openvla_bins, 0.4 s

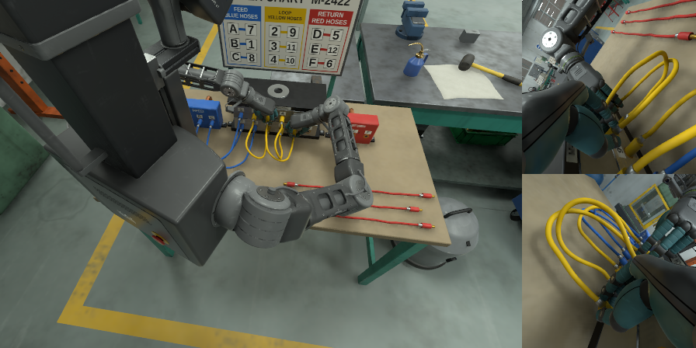R 144 -173 1080, -12 30 95, -99 -10 -9, 9, tips 20 35 124, 27 58 126, 8 59 126, -10 43 56. L 26 -221 1036, 15 33 93, -96 -16 21, 9, tips 18 -35 124, 25 -58 126, 8 -60 127, -10 -43 56. Base. Camera 1652, 0 -58 -82

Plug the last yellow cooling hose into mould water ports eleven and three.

126 137 125 126 127 127 0 128 128 128 128 128 128 128 128 128 128 128 128 127 136 124 127 129 129 0 128 128 128 128 128 128 128 128 128 128 128 128 128 128 128
